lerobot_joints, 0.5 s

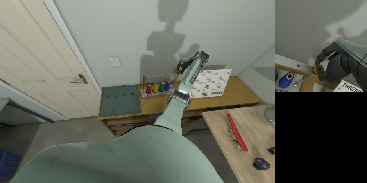R joints 11 56 57 20 -79 -29, 870 -63 287, 2 3 -100, 94 35 3, 5, tips 6 40 149, 35 74 150, 8 54 84, -13 51 74. Torso joints 744. Base. Head 24 54. Camera 97 30 865, 54 24 -81, 41 -91 0
{"j1.pos": 10.9, "j2.pos": 56.2, "j3.pos": 56.5, "j4.pos": 20.0, "j5.pos": -79.3, "j6.pos": -28.8, "grip.pos": 4, "thumb_x.pos": 5.5, "thumb_y.pos": 39.9, "thumb_z.pos": 149.1, "index_x.pos": 35.3, "index_y.pos": 73.8, "index_z.pos": 150.3, "middle_x.pos": 8.0, "middle_y.pos": 53.6, "middle_z.pos": 83.5, "ring_x.pos": -13.4, "ring_y.pos": 51.0, "ring_z.pos": 74.2, "t1.pos": 744.4, "forward.pos": 0.0, "left.pos": 0.0, "turn_left.pos": 0.0, "pan.pos": 24.1, "tilt.pos": 53.7}

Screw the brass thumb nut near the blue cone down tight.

{"j1.pos": 10.9, "j2.pos": 56.2, "j3.pos": 56.6, "j4.pos": 19.9, "j5.pos": -79.4, "j6.pos": -28.8, "grip.pos": 0, "thumb_x.pos": 23.0, "thumb_y.pos": 43.9, "thumb_z.pos": 146.9, "index_x.pos": 22.2, "index_y.pos": 70.3, "index_z.pos": 147.9, "middle_x.pos": 8.0, "middle_y.pos": 53.5, "middle_z.pos": 82.8, "ring_x.pos": -13.3, "ring_y.pos": 51.0, "ring_z.pos": 73.4, "t1.pos": 744.3, "forward.pos": 0.0, "left.pos": 0.0, "turn_left.pos": 0.0, "pan.pos": 24.1, "tilt.pos": 53.7}
